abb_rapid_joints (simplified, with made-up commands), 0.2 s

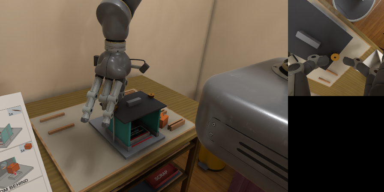R joints 22 45 36 118 -56 37 -89, 514 80 178, -1 3 -100, -60 80 3, 35, tips 0 -30 158, 30 124 157, 0 28 160, -30 124 158. Torso joints 976. Base. Camera 19 363 504, 69 -57 -45, -61 -79 7
MoveAbsJ [21.9,45.2,35.7,118.4,-56.0,36.9,-89.2], v10, fine, tool0;
g_MoveTo 34.5;
Set_thumb [0.0,-29.9,157.9];
Set_index [30.3,124.1,157.4];
Set_middle [0.0,27.9,160.3];
Set_ring [-30.3,123.7,157.7];
Set_torso [976.3];
Set_base [0.0,0.0,0.0];

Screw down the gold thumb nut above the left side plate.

MoveAbsJ [22.2,44.9,36.0,118.3,-55.8,37.3,-89.7], v20, fine, tool0;
g_MoveTo 34.3;
Set_thumb [0.0,-29.8,158.0];
Set_index [30.3,124.4,157.1];
Set_middle [0.0,28.0,160.4];
Set_ring [-30.3,123.8,157.5];
Set_base [-0.2,0.0,0.0];
